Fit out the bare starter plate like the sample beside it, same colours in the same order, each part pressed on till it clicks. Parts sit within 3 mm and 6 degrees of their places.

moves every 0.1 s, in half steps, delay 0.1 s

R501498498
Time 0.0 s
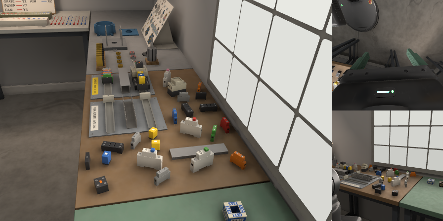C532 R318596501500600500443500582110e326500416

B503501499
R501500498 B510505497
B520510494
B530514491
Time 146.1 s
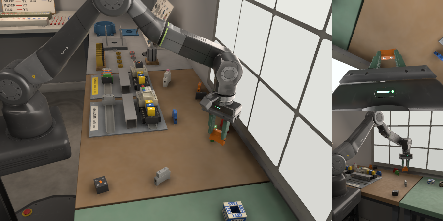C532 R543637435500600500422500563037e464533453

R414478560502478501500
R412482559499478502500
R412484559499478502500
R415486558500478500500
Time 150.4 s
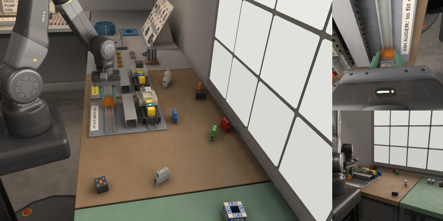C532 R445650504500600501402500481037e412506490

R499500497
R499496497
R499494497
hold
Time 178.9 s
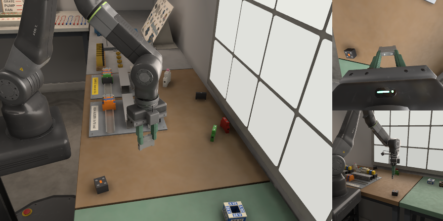C532 R488637426500600499585501553037e432508450

R446486587503514499500
R446488587500514500500
R446490587500512500500
R446492587502512501500
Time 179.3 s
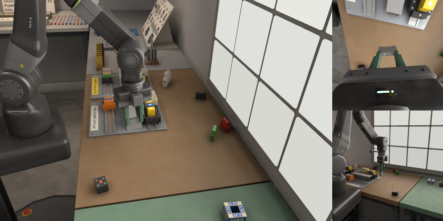C532 R476634446500600499590500544037e420503459

R446496587502514501500
R447500588502514501500
R447502588502514501500
R446506587502514501500
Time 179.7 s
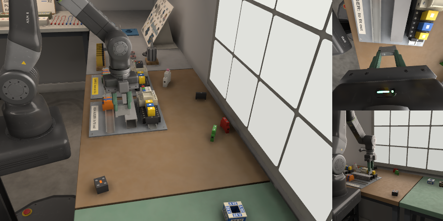C532 R464633465500600499594500534037e409500465

R447514585502512501500
R449522584502512501500
R455534578502512501500
R461546565502510501500
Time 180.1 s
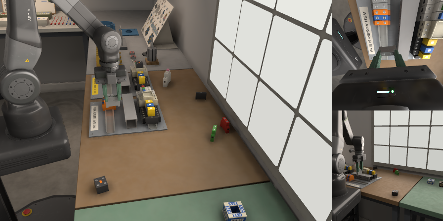C532 R452636484500600499597500525037e404500471

R477546542502506501500
R490538520
R496522507
hold
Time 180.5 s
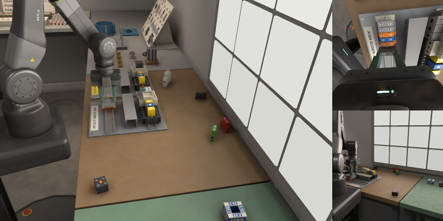C532 R446646494500600500598500520037e410503481

hold
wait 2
R501500498
hold
R501500498
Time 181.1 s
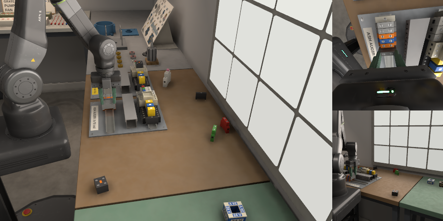C532 R446647494500600500598500520037e411503482

hold
hold
R498508504
R496514507
R497514505
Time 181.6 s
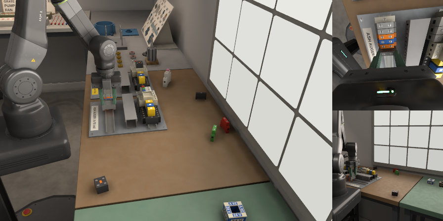C532 R446648495500600500598500520037e412504483

R500512500
R500514500
R499518497
R499520497
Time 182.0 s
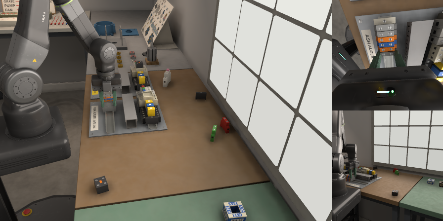C532 R446650495500600500598500520037e414505486

R499526497
R499528497
R499526497498502499500
R499518497
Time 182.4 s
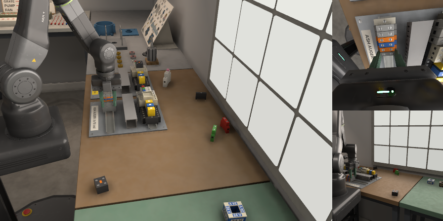C532 R446650496500600501598500520037e415506487

R499508497
R499500497
R499494497
hold
